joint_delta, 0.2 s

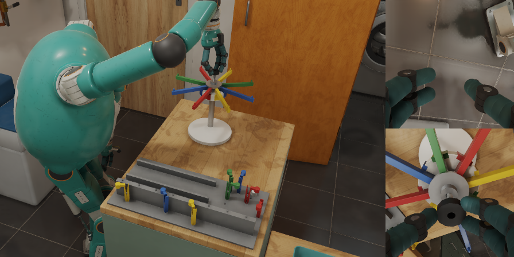R joints 127 56 -84 88 -71 101 -158, 488 -144 1176, 13 -14 -98, 79 61 2, 23, tips 0 -21 145, 12 19 146, -12 20 147. L joints 17 39 -89 58 -148 18 -47, 67 331 372, -7 -6 -100, -36 -93 8, 30, tips 0 24 146, 12 -23 147, -12 -23 147. Torso joints 469. Base. Camera 132 -1375 1829, 19 79 -58, 98 -20 5

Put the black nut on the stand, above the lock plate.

R496502499507498496503485t500510496i500493498m500491497 L500500500500499500500501t500500500i500500500m500500500
